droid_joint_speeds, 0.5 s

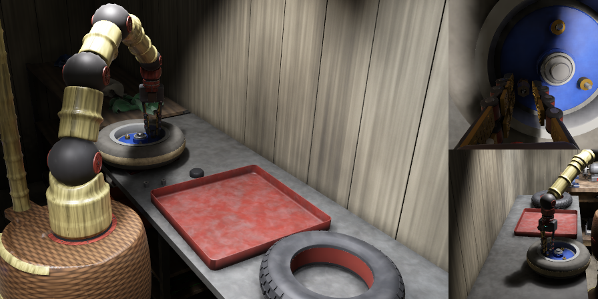R joints -30 31 24 69 0 56 161, 631 351 110, 0 0 -100, -76 65 0, 27. Torso joints 250. Base. Camera -600 -960 849, 72 55 -42, 62 -78 3

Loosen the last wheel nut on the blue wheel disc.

[0.00, 0.00, 0.00, 0.00, 0.00, 0.00, 0.00, 1.00, 0.000, 0.000, 0.000, 0.000]
